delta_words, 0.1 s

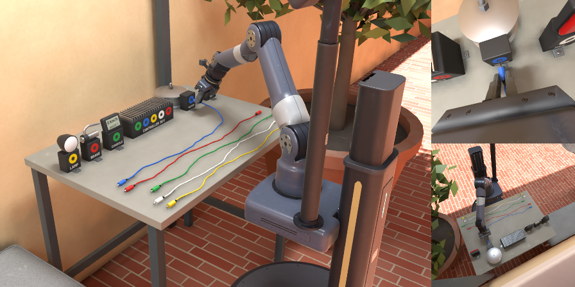R -63 832 1977, -42 86 30, 59 0 81, 13. Base. Camera 886, 0 46 89, 100 -1 0

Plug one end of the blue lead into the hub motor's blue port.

R left 5 down 1 away 3 tipaway 0 close 13 B500500500
